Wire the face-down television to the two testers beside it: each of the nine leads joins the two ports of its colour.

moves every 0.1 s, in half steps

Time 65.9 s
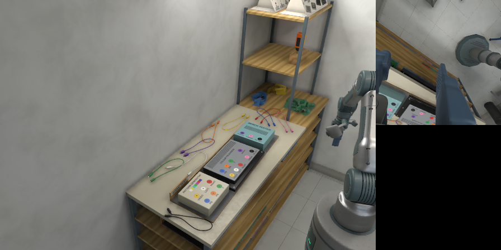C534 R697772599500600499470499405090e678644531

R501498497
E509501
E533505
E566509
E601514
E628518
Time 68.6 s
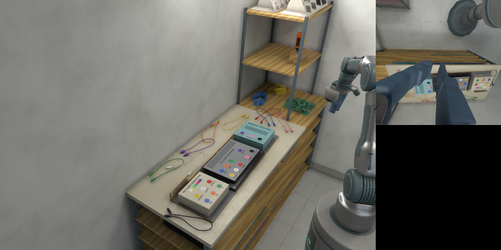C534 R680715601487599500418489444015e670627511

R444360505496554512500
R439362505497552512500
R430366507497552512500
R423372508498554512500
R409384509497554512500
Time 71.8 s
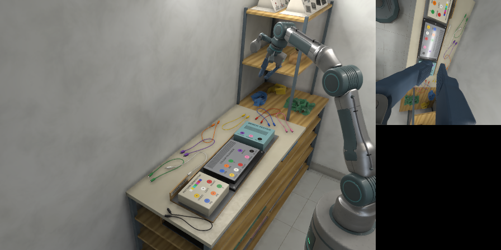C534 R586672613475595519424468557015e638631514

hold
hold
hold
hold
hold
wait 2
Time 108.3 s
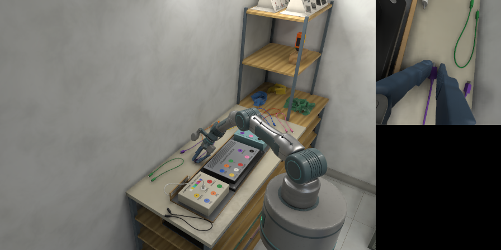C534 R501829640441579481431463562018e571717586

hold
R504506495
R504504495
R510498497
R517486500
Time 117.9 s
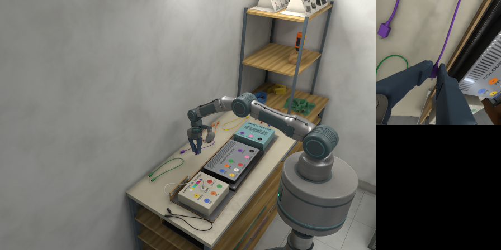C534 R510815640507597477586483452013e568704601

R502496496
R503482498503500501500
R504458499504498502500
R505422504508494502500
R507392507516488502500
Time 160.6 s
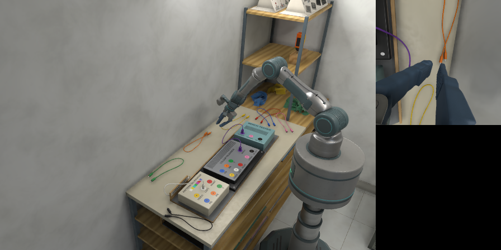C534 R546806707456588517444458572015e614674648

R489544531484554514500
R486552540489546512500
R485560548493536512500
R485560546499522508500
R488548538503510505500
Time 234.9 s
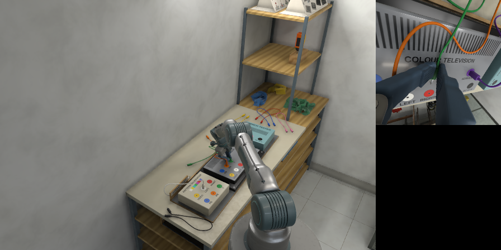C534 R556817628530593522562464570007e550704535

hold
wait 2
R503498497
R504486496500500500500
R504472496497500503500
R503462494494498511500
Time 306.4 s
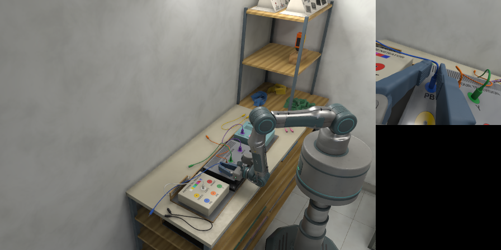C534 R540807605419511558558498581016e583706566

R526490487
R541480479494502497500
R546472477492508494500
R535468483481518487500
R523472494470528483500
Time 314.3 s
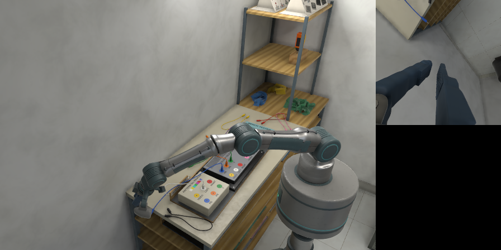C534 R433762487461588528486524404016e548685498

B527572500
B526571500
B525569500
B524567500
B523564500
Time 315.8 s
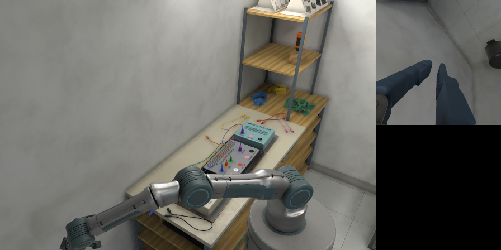C534 R383762424461588528486524404016e498684436

hold
hold
hold
hold
hold
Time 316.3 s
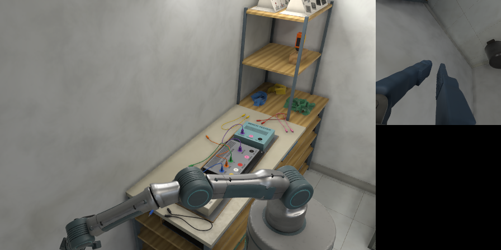C534 R383762424461588528486524404016e498685435

hold
R514498517500498498503
R522500538500496496500
R539504569499490488500
R552510594498484478500
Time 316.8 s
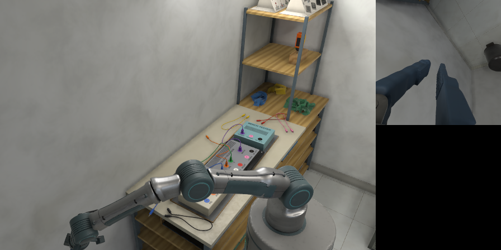C534 R387763431463589527490525404019e499678439

R562522614498478472500
R566532620499474468500
R567542619500472466500
R567548616500474464500
R565556616500474464500
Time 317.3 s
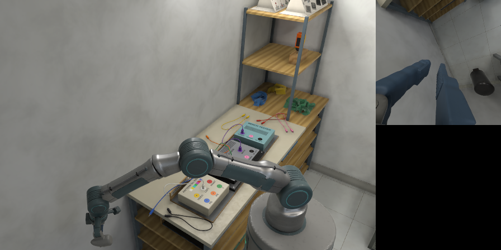C534 R402772460484597520519523404019e500670456

R565562614500474464500
R564568612499472465500
R562570610499472465500
R561572609499472464500
R561574608501474466500
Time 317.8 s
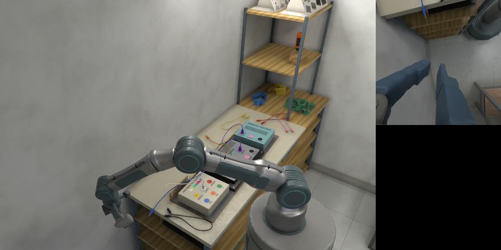C534 R417790489510598517547511412019e495681472

R560576608500474467500
R560576608500474466500
R561578607500474467500
R558580604501476468500
R555578602501480477500
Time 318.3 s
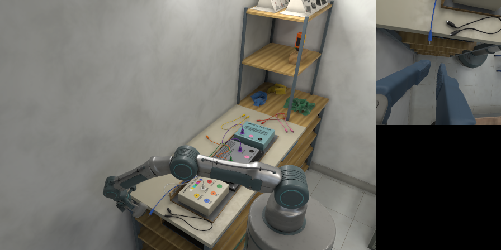C534 R432810516534592521566493426019e491703486

R551574594501486484500
R542560576
R530544553
R516522526
R506506508
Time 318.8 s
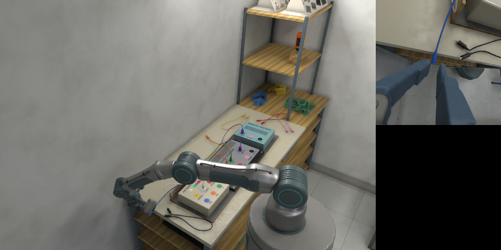C534 R441825533539589523570488430019e493716495

R502496499
hold
hold
hold
R503496497
R502496496
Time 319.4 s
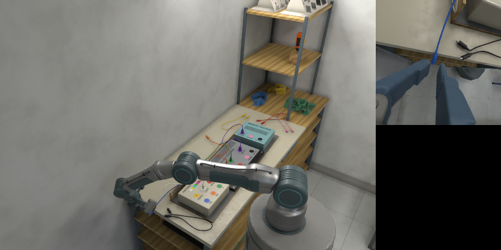C534 R440825533539589524570488430019e493716495

hold
R503498497
hold
hold
R513506513497496503497
R525518526494492502500
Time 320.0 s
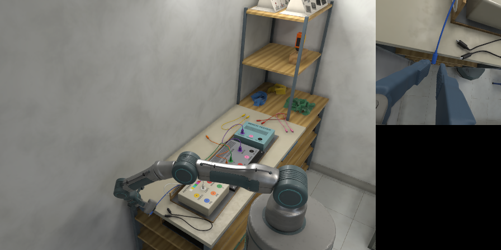C534 R441826533538589523571488430019e493715495

R531530531495492504500
R528538526495496504500
R521532514
R513524508
R507510502
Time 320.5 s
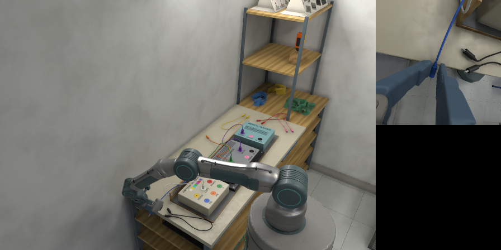C534 R446833539536591521573487433016e495716500

R506504501500498500491
hold
R506504501500500500500
hold
hold
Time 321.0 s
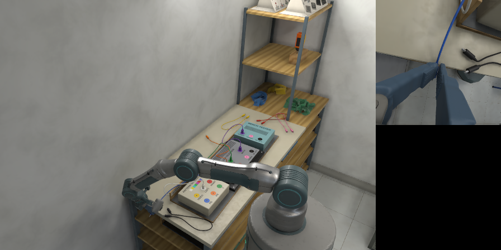C534 R446833539536591522574487434004e495716500

hold
R506502501
R504490502
R504476505501498502500
R498460524507494500500
R492452546513490498500
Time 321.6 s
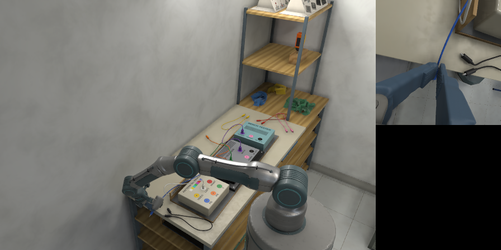C534 R446829543535590526575489435004e495712500

R485452573522484496500
R480450593528478495500
R484444596531476493500
R491434595533476495500
R501420584533476496500
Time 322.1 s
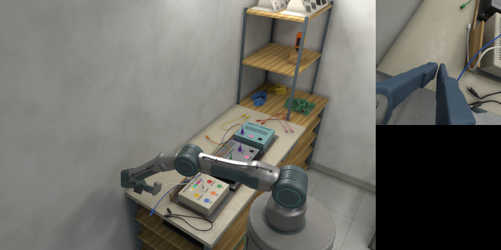C534 R442815566531579552586499449004e496712502

R511410573534474494500
R521402560534474494500
R528400551533476493500
R533396546533476494500
R536398542533476494500
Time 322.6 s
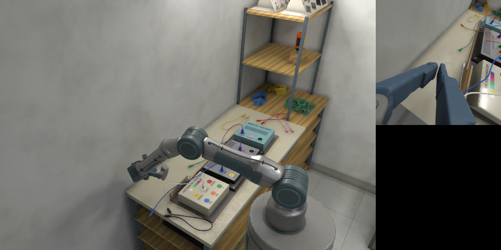C534 R447791580520559578595506471004e499690503

R538398539531476495500
R537400537530478494500
R532412531527482495500
R524432524522486495500
R513462511512492498500
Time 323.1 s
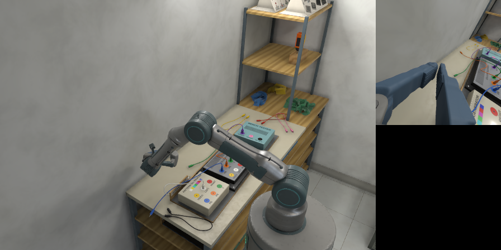C534 R455770589507540591599507489004e507672503

R507484503
R503496498502500499500
hold
hold
R496508482494506501516
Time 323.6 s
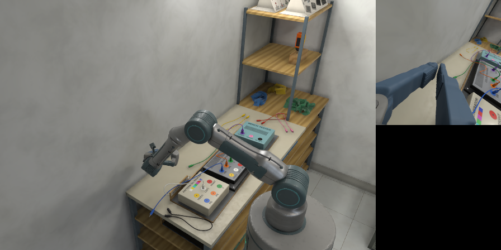C534 R455770589507539592599507489004e507671503

R489520460486512504500
R479536433477518504500
R474548415469524506500
R471560404463528507500
R469570399459530508500
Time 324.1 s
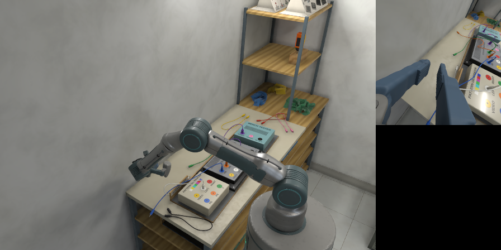C534 R449782570522561577595506469020e502676497

R468580395457532509500
R471588393455534510500
R472598395455536509500
R474604399454536508500
R477612410456532508500
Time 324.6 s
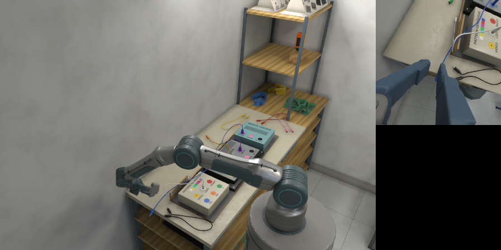C534 R441806543535585539580494441020e495695494

R484610424463526510500
R491594445476518507500
R497568465486510505500
R500536483494504502500
hold
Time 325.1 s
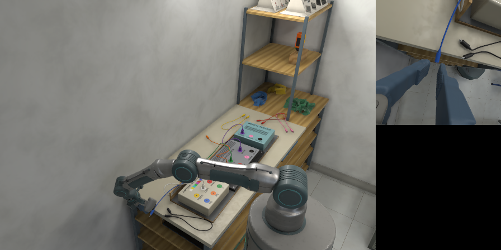C534 R438825533535591522573487433020e493714495

hold
hold
hold
R503498500
R504498502
hold
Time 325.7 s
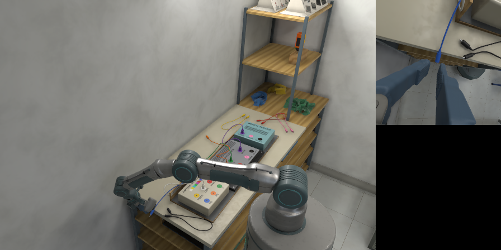C534 R439825533535591522573487433020e493714495

hold
hold
R516512508496500495497
R528526517493498490500
R536540521493498490500
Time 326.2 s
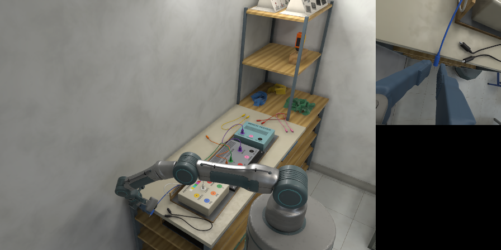C534 R442828535539590519573482434017e494718497

R532540517495498493500
R524534510
R516522506
R508508502
hold
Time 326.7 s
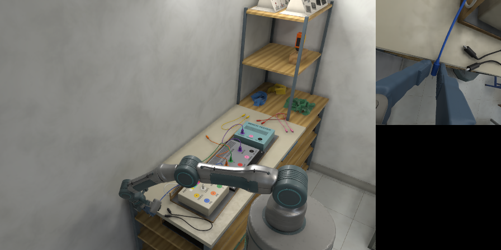C534 R446835538541590518573480435017e495725499

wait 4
R503496498
hold
hold
R504496499
R507496503500500500490
hold
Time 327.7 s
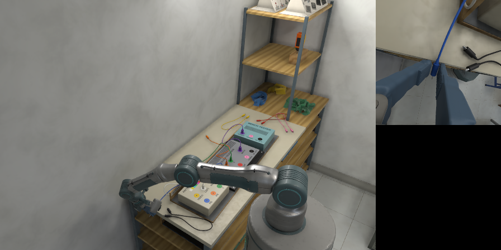C534 R446835538541590518573480435017e495724499

R504496499
R504496499
hold
hold
R504496499500500500497
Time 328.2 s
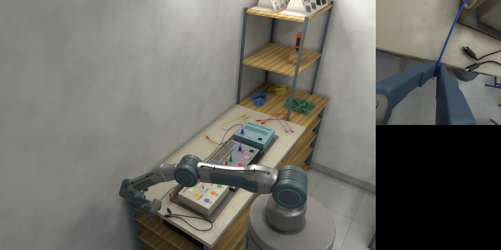C534 R446835538541590518573480435009e495724499

hold
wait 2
R504482499
R502468503503500501500
R498454523507496500500
R495450547512490500500
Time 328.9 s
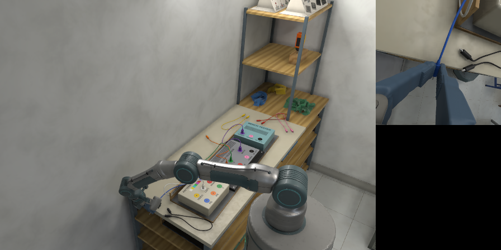C534 R446830540540589520574481435009e495719500

R493452574518486498500
R492452592524484497500
R495448599526482496500
R497438597526480496500
R504422588526480497500
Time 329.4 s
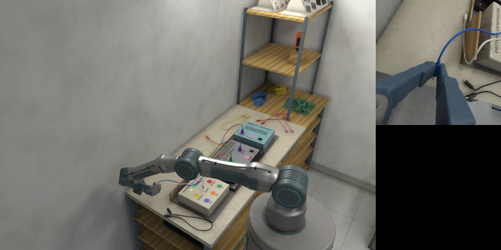C534 R443818562538583541582490444009e496717504

R514414575526480497500
R521404561526480498500
R529400553525480496500
R531396545527480496500
R533396542527480496500
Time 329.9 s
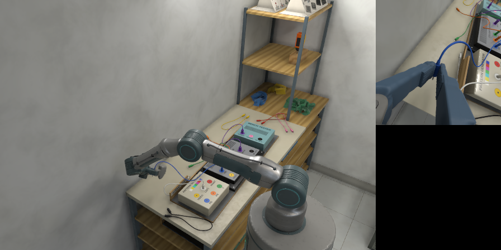C534 R448795579530570564591499459009e500693505

R534396537525480497500
R536398537524482496500
R530412530521484498500
R524432522516488498500
R514460512510494498500
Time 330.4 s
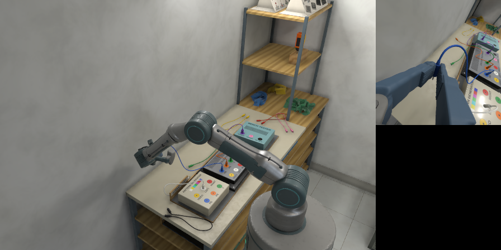C534 R455772587520556580596504474009e507672505

hold
hold
hold
hold
hold
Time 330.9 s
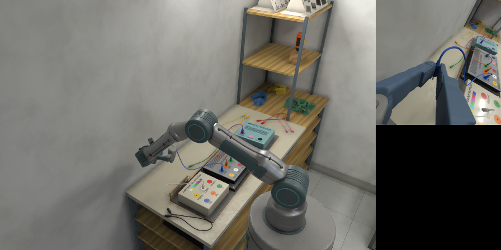C534 R456770588520555582597504474009e508671504

hold
hold
R518496486502498499500
R538494471506498498500
R563492453512494497500
R582492440516492496500
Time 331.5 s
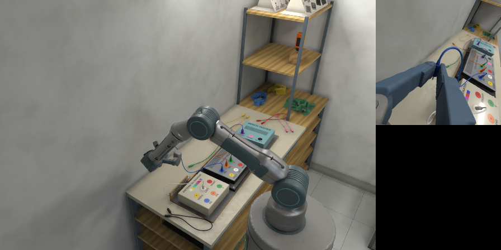C534 R465770582517550585597504478009e510666502

R598494428520490496500
R604496422524490495500
R608506417526490494500
R610518418525490493500
R606540423528490493500
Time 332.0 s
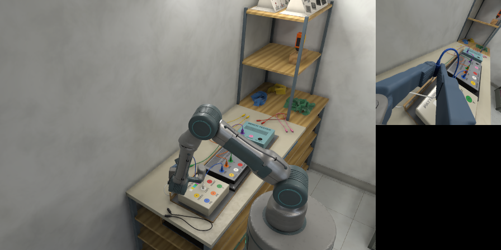C534 R491771562510531595599503489009e510659493

R601560427528490492500
R589582433528490492500
R583592440524490493500
R573598446520492494500
R568596453516494497500
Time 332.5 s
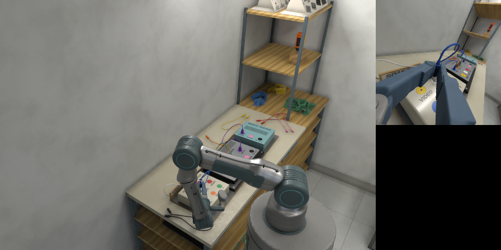C534 R512793547501510600600499499009e494690487

R553582463510498498500
R539562473504500498500
R519532487
hold
hold
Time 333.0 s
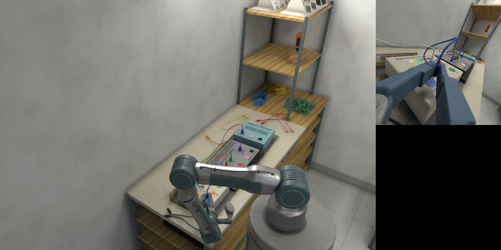C534 R518804542501506600600498500009e490710482

R502498500
hold
hold
hold
R500498500
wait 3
R502506504
R503514508
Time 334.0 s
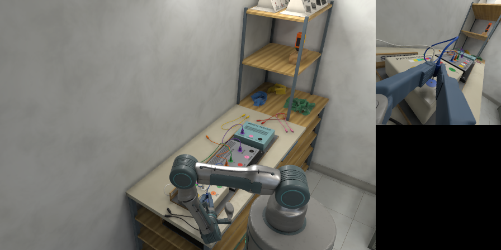C534 R518805542501507600600498499009e490710483

R503516508
R502514504
R502512500
R502510500
hold
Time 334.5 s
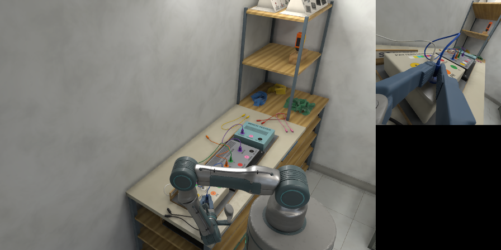C534 R518808543501506600600498499009e490714484

hold
hold
R500508500
R500510500
R500514500
R500510500
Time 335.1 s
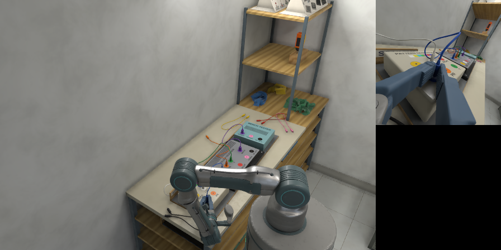C534 R518809543501506600600498499009e490715484

R500510500
hold
hold
R500504502
R500498502498498500508
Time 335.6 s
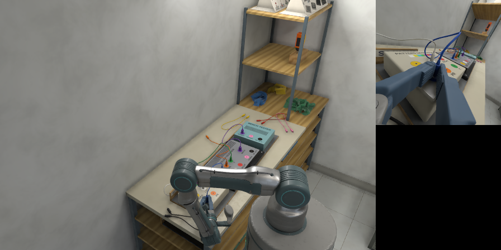C534 R518810543501506600600498499009e490716484

hold
hold
hold
R502496500
R502488500
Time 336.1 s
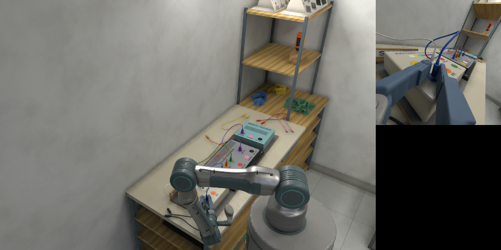C534 R518809543500506600600498500017e490715484

R504478500
R504470502
R504466504
R503468510
R503476514
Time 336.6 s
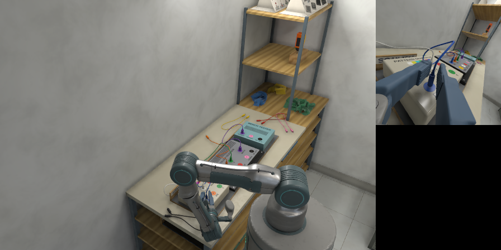C534 R519802544500506600600498500017e491709485

R501486510
hold
hold
hold
R496496498500502500500
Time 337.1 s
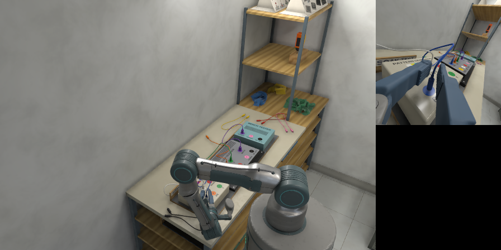C534 R518801545500506600600498500017e491707487

R490496499498502500483
R490496499
hold
hold
hold
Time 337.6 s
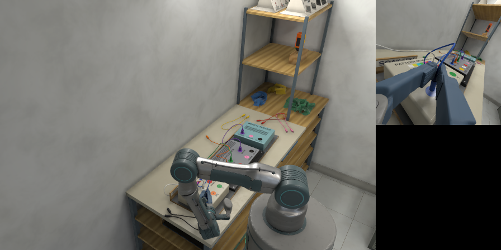C534 R517801545501507600600498499005e491706486

R502498500
hold
hold
hold
R504502500
R506506501
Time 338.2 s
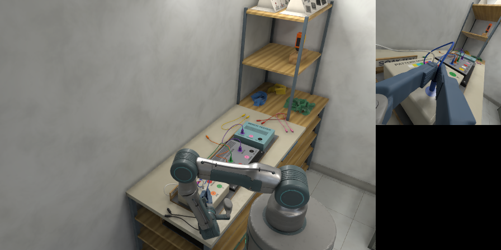C534 R517801545501507600600498499005e491706486

R506514501
R506520502
R504524502
R502528502
hold
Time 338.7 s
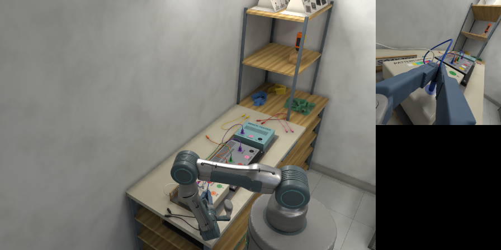C534 R517803545501506600600498499004e491708487

R502522502
hold
hold
R502508502
R502496502
R502492500
